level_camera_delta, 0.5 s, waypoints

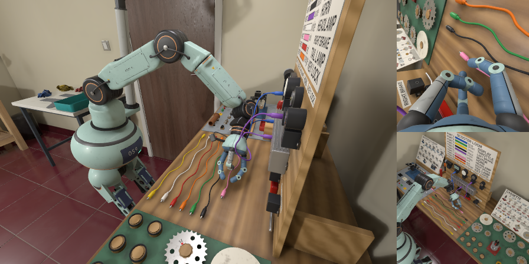R 85 434 465, -32 70 -64, 32 71 62, 28, tips 0 28 102, 17 10 146, -17 9 146. Base. Camera 1305, -2 48 88, 100 4 0

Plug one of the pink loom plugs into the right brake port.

R485520474500495500499t500500501i500500500m500500500 B500500500
